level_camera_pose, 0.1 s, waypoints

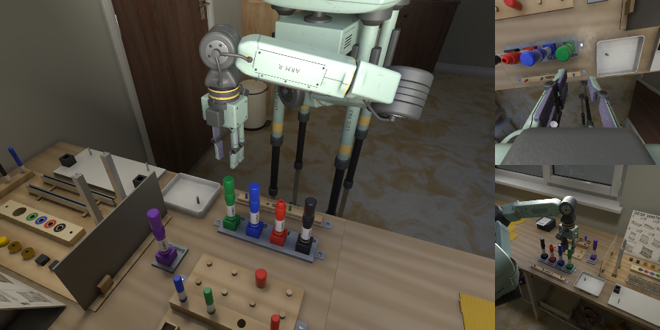R -54 410 561, -1 100 0, -87 -1 50, 36. Base. Camera 1355, -1 62 79, 100 2 0
R486602390499600500413499550036 B500500500

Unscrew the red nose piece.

R502599380500600501418500557036
